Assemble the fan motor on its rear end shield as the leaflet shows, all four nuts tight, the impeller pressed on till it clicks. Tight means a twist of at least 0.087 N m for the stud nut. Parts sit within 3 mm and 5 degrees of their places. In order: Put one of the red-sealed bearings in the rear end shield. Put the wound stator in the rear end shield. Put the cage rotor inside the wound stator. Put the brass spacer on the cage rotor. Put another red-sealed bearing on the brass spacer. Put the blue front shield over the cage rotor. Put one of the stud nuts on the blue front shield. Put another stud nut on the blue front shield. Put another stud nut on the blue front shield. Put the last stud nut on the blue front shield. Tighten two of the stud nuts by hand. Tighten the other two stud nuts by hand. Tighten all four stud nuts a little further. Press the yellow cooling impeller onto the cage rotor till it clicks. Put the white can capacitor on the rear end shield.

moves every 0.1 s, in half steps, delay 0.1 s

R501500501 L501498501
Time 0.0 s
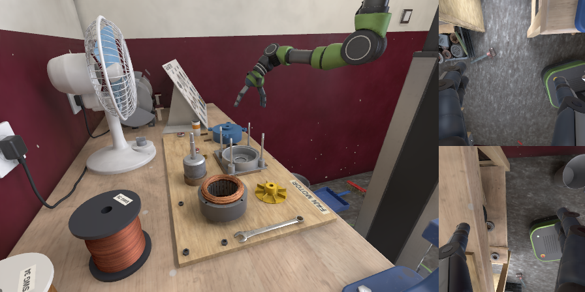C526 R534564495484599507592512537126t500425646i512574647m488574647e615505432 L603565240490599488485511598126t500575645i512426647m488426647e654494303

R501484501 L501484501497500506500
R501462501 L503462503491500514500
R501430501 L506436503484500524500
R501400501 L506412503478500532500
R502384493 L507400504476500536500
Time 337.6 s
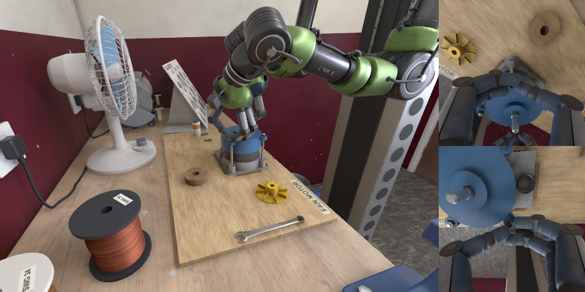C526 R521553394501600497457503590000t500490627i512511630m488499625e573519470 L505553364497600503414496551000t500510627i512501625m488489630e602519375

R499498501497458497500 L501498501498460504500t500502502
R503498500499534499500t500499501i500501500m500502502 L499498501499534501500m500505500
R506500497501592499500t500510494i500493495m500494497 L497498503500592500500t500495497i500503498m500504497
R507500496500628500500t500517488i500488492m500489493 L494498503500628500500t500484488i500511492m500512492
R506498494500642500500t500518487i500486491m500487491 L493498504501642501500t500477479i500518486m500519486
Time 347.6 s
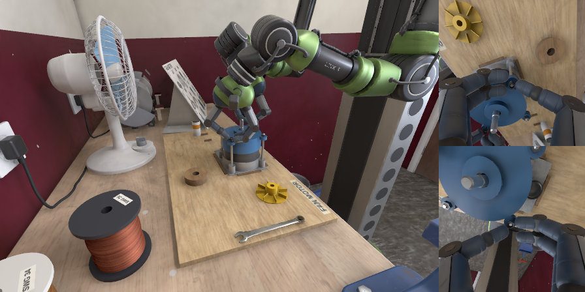C526 R521553394503600496441505581007t500488628i512512630m488512630e570518468 L505553364495600500401495515007t500513628i512488630m488488630e607520378

Rt500502499i500498499m500498499 Lt500496498i500503499m500503499
Rt500503499i500497499m500498500 Lt500502503i500498503m500498502
R501498501t500496503i500502502m500501505 Lt500503503i500499505
R501498501500502500500m500499503 L501500501500502500500t500498499i500501500m500502499
R501500501500510500500m500498502 L501500501500512500500t500485489i500512493m500512493
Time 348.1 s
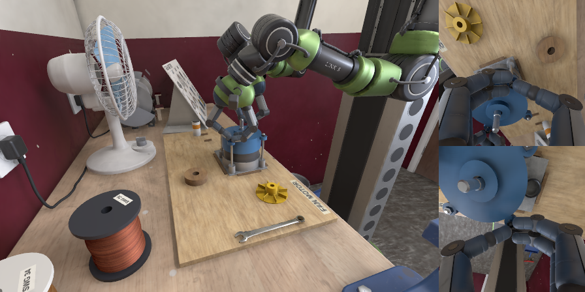C526 R521553394503600496446505584000t500491627i512510629m488507628e571519469 L505553364495600501402495517002t500510629i512492630m488490630e607520378

R503500500500540500500t500503499i500498499m500499499 L499500501500550500500t500487491i500509494m500510494
R504500499500574500500t500505498i500497499 L497500503500592500500t500489493m500510495
R506500497500598500500t500504498 L497500503500622500500t500489493i500503499m500511495
R504498496499608501500 L496500504500634500500t500488492m500512494
R502500496499610501500t500502500i500498500 L497500506503638500500i500504498
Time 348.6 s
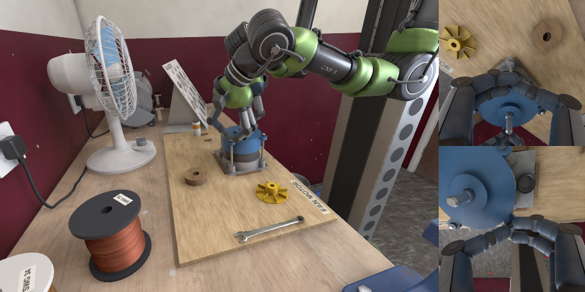C526 R521553394502600496479505598000t500491628i512509630m488505629e576520472 L505553364497600502418496557000t500509628i512500626m488490630e602519375

R502500496499596501500 L498500507503624500500t500490493i500503498m500509495
R500500500499524501500t500501500i500499500 L501500501503544500500t500497498i500501499m500503498
R501500504500444500500t500499500i500501500m500501500 L504500499500454500500t500501500i500499500m500499500
R500500508500384500500i500501499 L507500496500386500500t500502500i500498500
R500500508500358500500i500500499 L509500497500360500500m500498500
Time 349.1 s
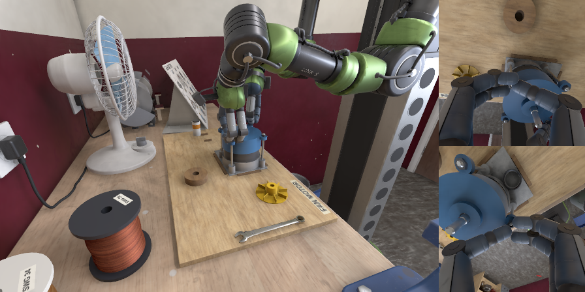C526 R521553393499600496519504598000t500491628i512510630m488505629e580521475 L504553365499600504461496592000t500509628i512500627m488491630e593516371

R498500507497350500500 L510500499500352503500m500500501
R496500504497356497500t500502501i500497501m500498501 L508500500498358504500t500502502i500497504m500503501
R496498504497400497500t500498501i500496501 L504498502498402504500t500502502m500504501
R499496501497456497500t500502499i500499500m500499500 L501498501498460504500m500505500
R503498500499532499500 L499498501500534503500t500498499i500500501m500502498
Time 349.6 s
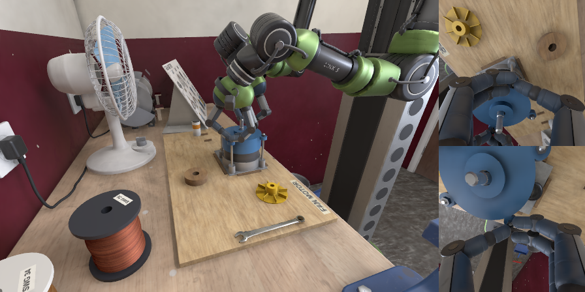C526 R521553394503600497429504570000t500490629i512509631m488505630e568517466 L505553364497600501402496518001t500512629i512497629m488491631e606520378

R506500497500590500500t500504498i500499498m500499499 L496498501500592500500t500496498i500502499m500503498
R507500496500628500500t500503500i500498499 L494498503500628500500t500495498m500503498
R506498494499640501500 L493498504501640501500t500497499m500502499
R503498494499644501500t500503499i500496498 L494498506503644500500
R503500494497628503500t500502499i500497499m500499500 L496498507503630500500
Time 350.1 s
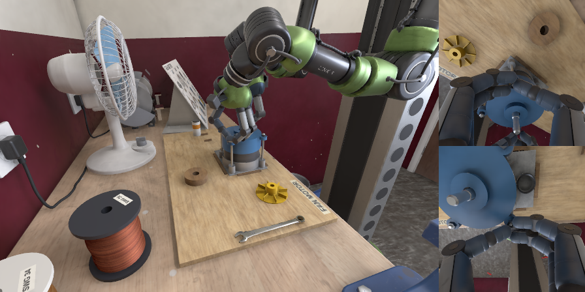C526 R521553393501600497480504598000t500491628i512510631m488504629e576520472 L505553364498600502429497570000t500510628i512498629m488492631e599518374

R501500499496548501500t500501499i500499499m500499500 L498498504503550500500t500499500m500501500
R501500504497456500500t500499500i500501500m500501500 L503500500501456501500t500501500i500499500m500499500
R500500508500388500500t500498500i500501500m500502500 L506500497500386500500t500503500i500498500m500499500
R500500508500360500500 L509500497499360501500
R497500508497350500500 L509498497500352503500
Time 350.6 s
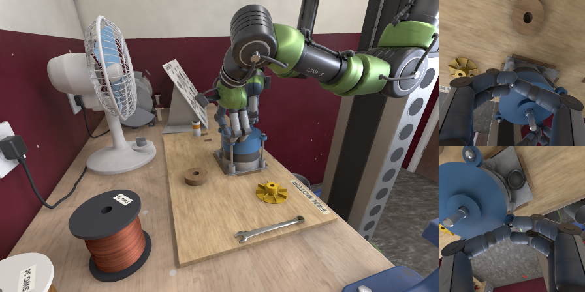C526 R522553393500600496500504600000t500490628i512510631m488504629e578521474 L504553365498600504444496583000t500511628i512497629m488491631e596517373

R494498506496356498500t500498501i500496500m500499501 L507498499498358504500t500502501i500500501m500505499
R496496504497400497500i500495500 L503498500498402504500t500498500i500501500m500503499
R499496501499458499500i500495500m500499501 L500496503498460504500m500503498
R504498499501532499500t500504498i500496498m500498499 L499498501500534503500t500497499i500502499
R506500497500592500500t500505497i500496497m500497498 L496498501499592501500t500497499i500502499m500504498
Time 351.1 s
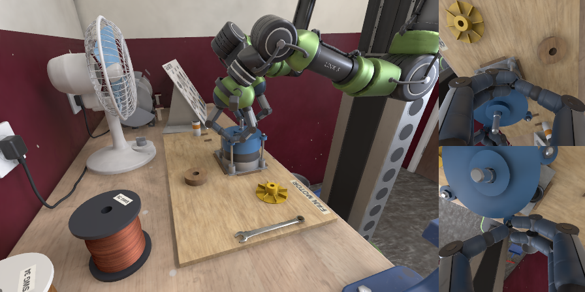C526 R521553394503600497426505567002t500487629i512508632m488504630e568517466 L506553364496600501401496514001t500512628i512497630m488492631e607520378

R507498496500628500500t500506497 L494498503500628500500t500497499i500502499m500504498
R506498494499642501500t500502500i500497498m500499500 L493498504501642501500t500497499i500502499
R504498493499644501500 L494498506503646500500i500502499m500505497
R503498494497630503500i500497498 L494498506504630502500m500504498
R501498499496548501500t500500499i500499499m500500499 L497498503503548500500t500499500i500500501m500502499
